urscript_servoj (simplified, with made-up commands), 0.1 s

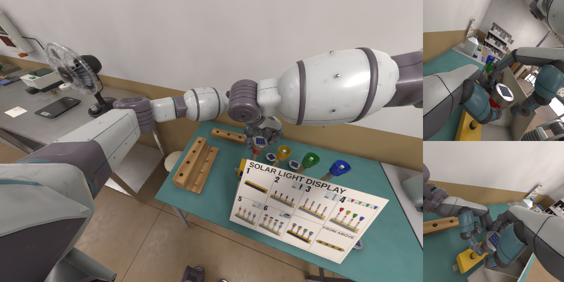R joints 120 22 -110 120 74 -104 149, 574 -22 264, 1 -1 -100, 60 -80 1, 68, tips 21 14 153, 33 101 155, 9 103 155. L joints 85 31 -82 77 143 -80 -21, 586 -24 223, -88 -19 -44, -21 98 0, 22, tips 22 -28 153, 23 -85 155, 9 -56 79. Torso joints 521. Base. Camera 158 28 692, 62 23 -75, 35 -94 0
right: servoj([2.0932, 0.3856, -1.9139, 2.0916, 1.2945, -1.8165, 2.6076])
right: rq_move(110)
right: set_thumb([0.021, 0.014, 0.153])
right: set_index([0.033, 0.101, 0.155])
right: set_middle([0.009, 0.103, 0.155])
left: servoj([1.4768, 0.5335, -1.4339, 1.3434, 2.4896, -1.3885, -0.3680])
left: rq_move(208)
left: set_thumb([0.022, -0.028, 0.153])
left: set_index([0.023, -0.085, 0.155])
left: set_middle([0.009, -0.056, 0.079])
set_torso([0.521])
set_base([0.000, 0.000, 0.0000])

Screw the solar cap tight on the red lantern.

right: servoj([2.1068, 0.4092, -1.9270, 2.1261, 1.2459, -1.7751, 2.5327])
right: rq_move(109)
right: set_thumb([0.022, 0.015, 0.153])
right: set_index([0.034, 0.102, 0.155])
right: set_middle([0.009, 0.102, 0.155])
left: servoj([1.4778, 0.5346, -1.4333, 1.3464, 2.4894, -1.3870, -0.3672])
left: rq_move(240)
left: set_thumb([0.026, -0.055, 0.146])
left: set_index([0.026, -0.060, 0.147])
left: set_middle([0.009, -0.055, 0.080])
set_base([0.000, 0.000, -0.0002])
